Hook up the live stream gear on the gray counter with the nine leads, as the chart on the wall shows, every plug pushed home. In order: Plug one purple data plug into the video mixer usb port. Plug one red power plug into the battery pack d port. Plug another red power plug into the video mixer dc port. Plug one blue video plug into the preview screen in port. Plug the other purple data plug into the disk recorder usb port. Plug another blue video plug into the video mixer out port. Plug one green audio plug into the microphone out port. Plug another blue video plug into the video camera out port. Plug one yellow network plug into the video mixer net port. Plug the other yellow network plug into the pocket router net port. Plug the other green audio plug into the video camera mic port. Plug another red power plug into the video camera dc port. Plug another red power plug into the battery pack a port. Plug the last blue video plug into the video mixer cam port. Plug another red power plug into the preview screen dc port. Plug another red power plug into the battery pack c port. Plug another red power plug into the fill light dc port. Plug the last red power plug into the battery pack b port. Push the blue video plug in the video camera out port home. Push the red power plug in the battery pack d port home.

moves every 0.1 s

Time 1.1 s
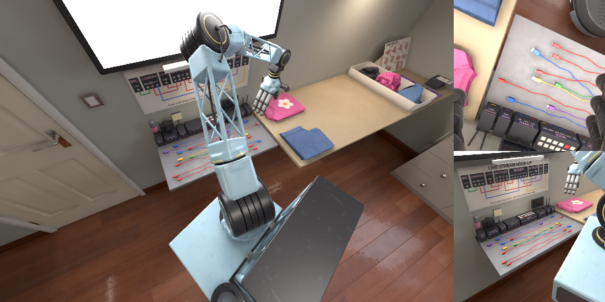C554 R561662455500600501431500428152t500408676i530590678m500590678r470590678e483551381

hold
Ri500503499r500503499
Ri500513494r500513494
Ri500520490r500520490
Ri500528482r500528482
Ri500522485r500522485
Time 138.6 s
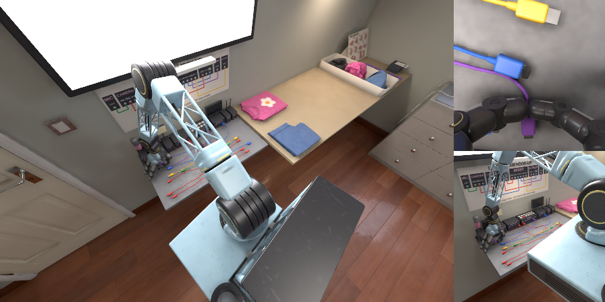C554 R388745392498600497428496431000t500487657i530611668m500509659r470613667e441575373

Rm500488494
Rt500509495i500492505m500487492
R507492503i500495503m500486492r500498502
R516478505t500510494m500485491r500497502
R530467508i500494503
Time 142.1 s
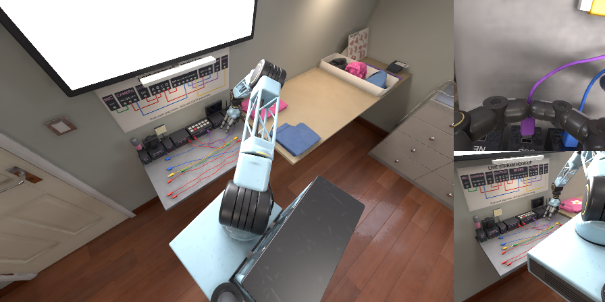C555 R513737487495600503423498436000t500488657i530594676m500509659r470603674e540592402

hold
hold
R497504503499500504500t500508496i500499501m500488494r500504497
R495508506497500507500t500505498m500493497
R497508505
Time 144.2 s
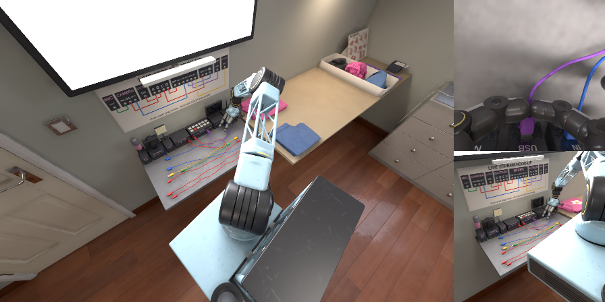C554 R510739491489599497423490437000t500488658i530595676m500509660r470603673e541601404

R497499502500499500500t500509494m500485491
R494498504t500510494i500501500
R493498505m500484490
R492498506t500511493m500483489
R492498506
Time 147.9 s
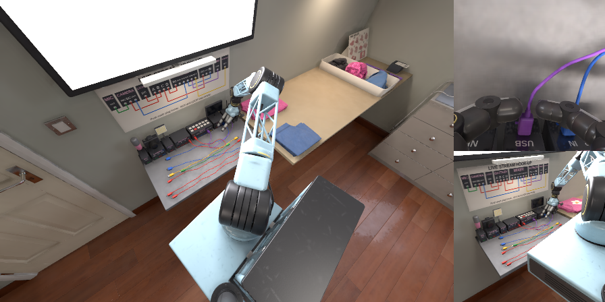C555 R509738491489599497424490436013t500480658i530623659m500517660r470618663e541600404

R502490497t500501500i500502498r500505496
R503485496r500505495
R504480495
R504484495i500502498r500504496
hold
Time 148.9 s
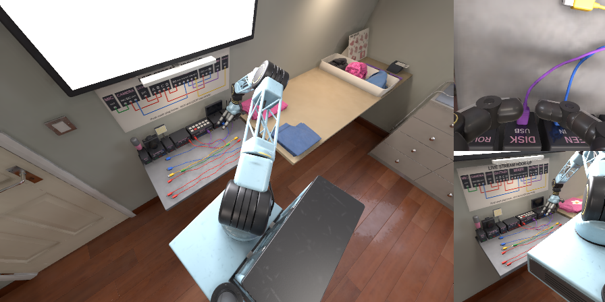C554 R511731488489599497424490436013t500481658i530623659m500517660r470624658e543593402

R471492479t500490500m500509500r500501499
R461489471t500489500m500511500
R456487468500499499500t500488501m500512500
R453487467500498499500t500488504m500512504
R452488466500497499500t500487509m500512509
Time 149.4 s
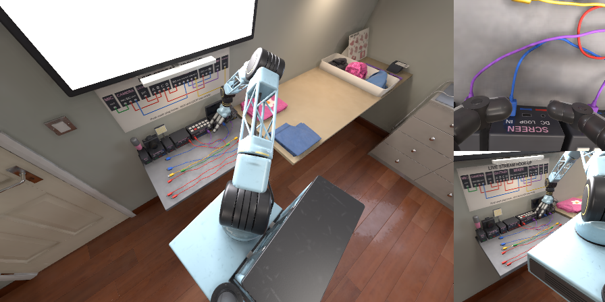C555 R492726475490599497425491435042t500467659i530623659m500532661r470625656e533579399

R453490466500497499500t500488513m500512514
R453490466500497499500t500488515m500509514
R452491466500497498500m500506509
R452491466500497498500
R452493466500497498500
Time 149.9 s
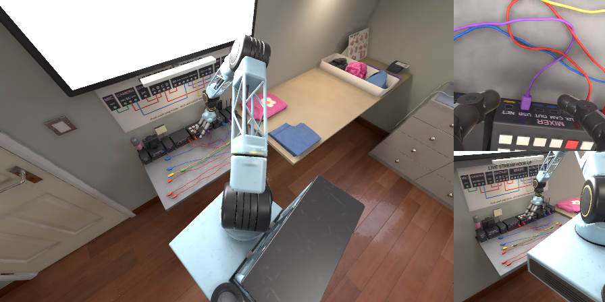C554 R468721458493600498428494431072t500450676i530623659m500546677r470625656e517567396

R453494466500496499500
R453495466500496499500
R452495466500496498500
R452496466500497498500
R451496465500497498500
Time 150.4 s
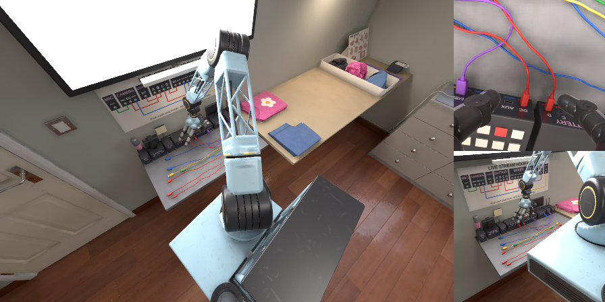C554 R444719441496600498432496427072t500451676i530623659m500546678r470625656e498560391

R453498465501497499500
R452499466501496499500
R452499466500497499500
R452500466500497498500
R453501465
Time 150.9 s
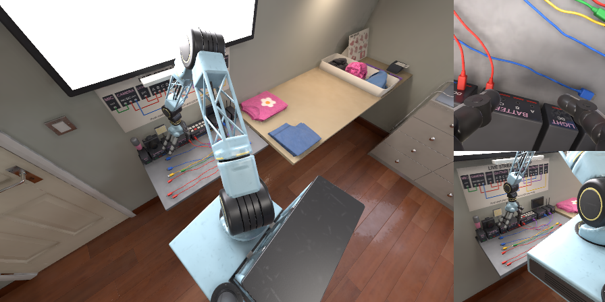C554 R420718424498600499436498423072t500451676i530623659m500546678r470625656e478557384

R453502466501497499500
R457503469
R461503473
R468503477
R476502483
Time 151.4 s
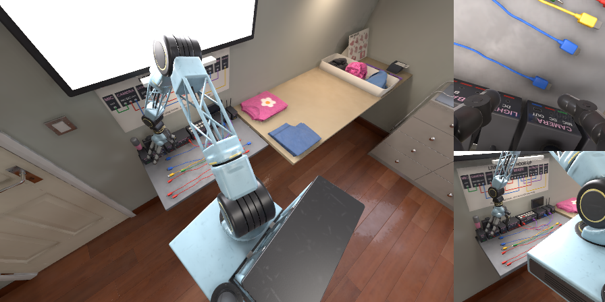C554 R399720409500600500438500422072t500451676i530623659m500546678r470625656e461559377

R487501491
hold
R500499500
hold
R500500500
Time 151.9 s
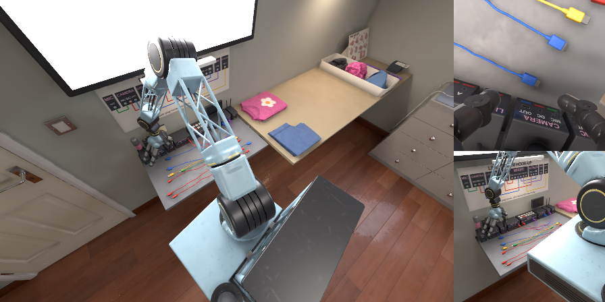C554 R395720406499600500438499422072t500451676i530623659m500546678r470625656e458559376

R499512498500497500500
R498529495499493499500
R498541494499491499500
R498542496500494500500
R499528498501497501500
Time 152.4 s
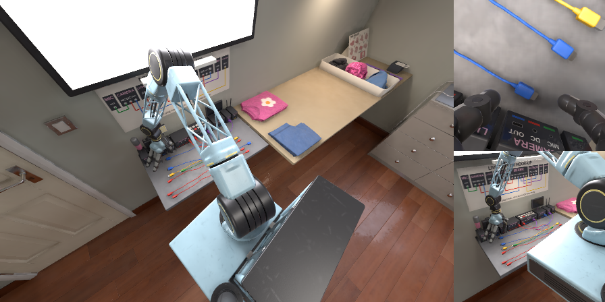C555 R395734405500600499445499416072t500451676i530623659m500546678r470625656e454569379

R500513498
hold
hold
hold
hold
R500502500
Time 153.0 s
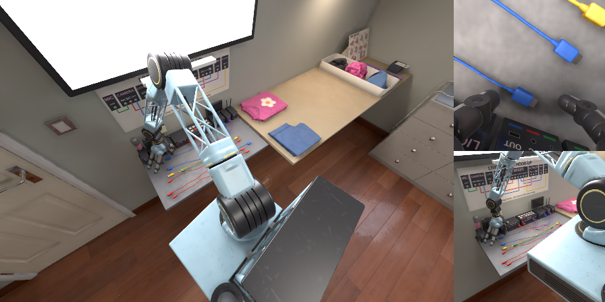C554 R395737404500600499446499416072t500451676i530623659m500546678r470625656e452571380

R500505501
R500507501
R500506501
R500505500
R500505500
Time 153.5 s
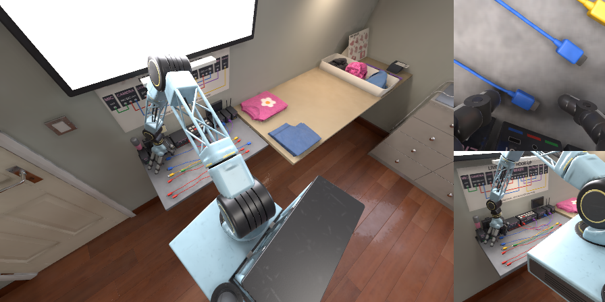C554 R394740405500600499446499416072t500451676i530623659m500546678r470625656e451573381

hold
hold
hold
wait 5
R502505500t500502496i500502498m500497496
R504509500499499500500t500506491m500494491
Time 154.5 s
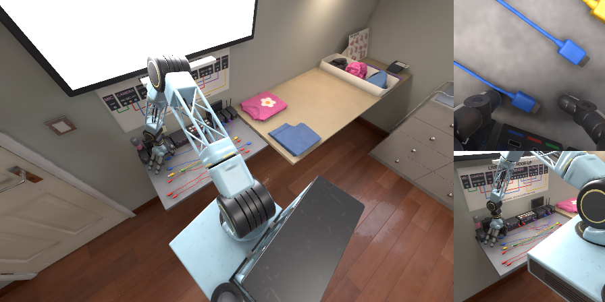C554 R395741405500600500446500416069t500452674i530623659m500544676r470625656e451574381

R506512499t500509486m500491486
R506513499499500500500t500511485m500490486
R505511498499503501500t500512489m500490491
R505508499499506501500m500490496
R505505499499508500500t500505498m500490499
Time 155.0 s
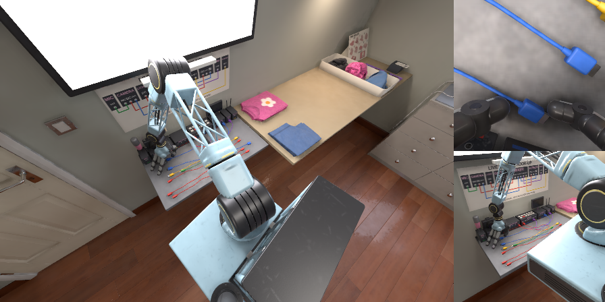C554 R397745405499600500442500418039t500467657i530622660m500529661r470625656e450576381

R505503500499508500500t500503500m500490499
R504501500499508500500t500503501m500489499
R506500501500508500500t500505502m500489500
R505500501500508500500t500508501m500495500
R504500500500508500500t500510500m500496500
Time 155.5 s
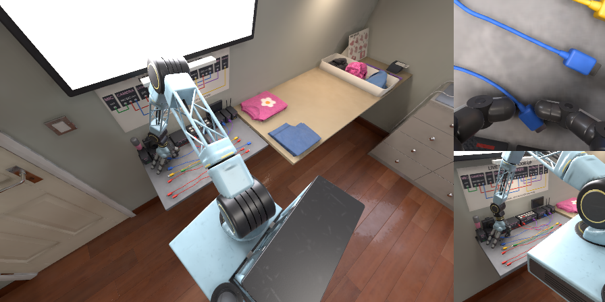C554 R400745405499600499432499427020t500473658i530622660m500516660r470625656e450576381

R504500500500509500500t500511500m500498500
R505501500500508500500t500499499m500497499r500499501
R505501500499506500500t500500498i500500499m500493497r500496503
R505501501499504500500t500502497i500496503m500489495r500493506
Rt500504498i500492506m500489496r500493506
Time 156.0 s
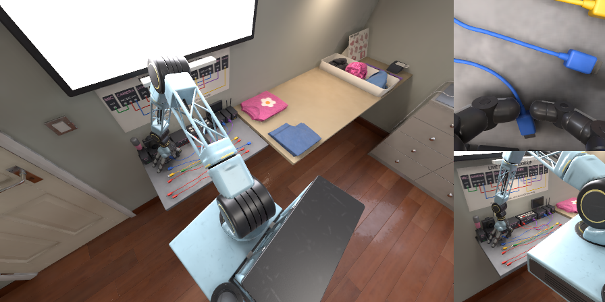C555 R402746405499600498424498435008t500478656i530618663m500509658r470621660e451575381

R501499500500501501500t500504499i500493506m500493498r500492506
Rt500504500i500493505m500495499r500492506
R501501501t500504500i500494504m500496500r500492506
Ri500494504m500498500r500492505
Rt500503500i500492505m500498500r500492505
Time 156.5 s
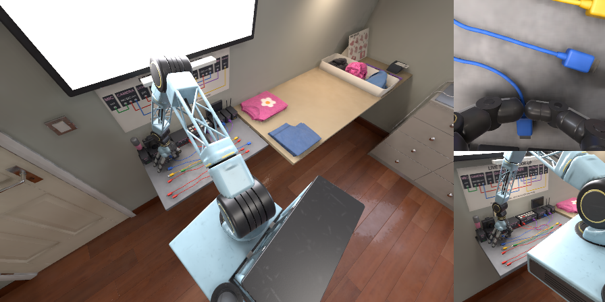C554 R402745405498600498424497436000t500482657i530613666m500505658r470613666e452575382

Rt500502500i500493504m500499500r500492505
Ri500496503m500499501r500492505
Rt500501500i500497502r500495503
Ri500499501r500499501
Ri500503498m500499500r500502499
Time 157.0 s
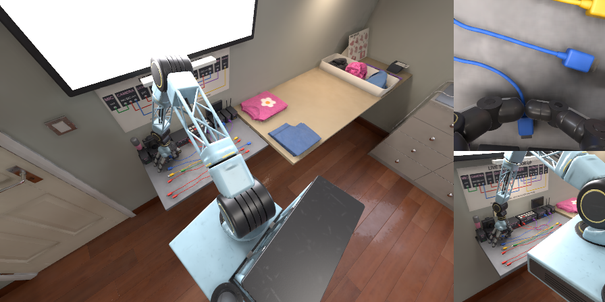C554 R402745405497600498424496436000t500482657i530612667m500505659r470612667e453575382

Rt500504499i500503497m500496498r500503498
R500502501i500503497
R498502501i500503498
R498502502i500501500
R498501502i500499501
